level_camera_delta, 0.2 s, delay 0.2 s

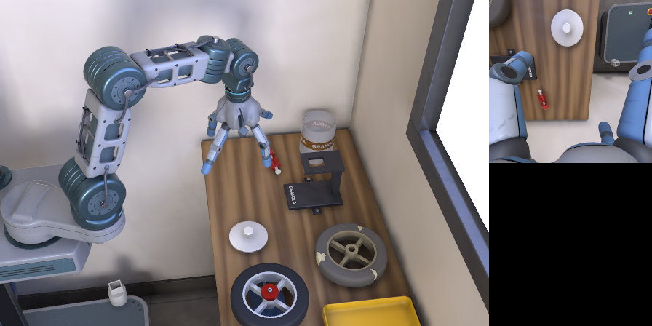R -14 1050 1106, 0 100 0, -79 0 62, 156, tips 0 -87 158, 124 0 138, 0 88 158, -123 0 139. Base. Camera 2074, 0 71 71, 100 0 0

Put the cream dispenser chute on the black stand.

R442502527500505500465t500518499i500500500m500481499r500500500 B500500500
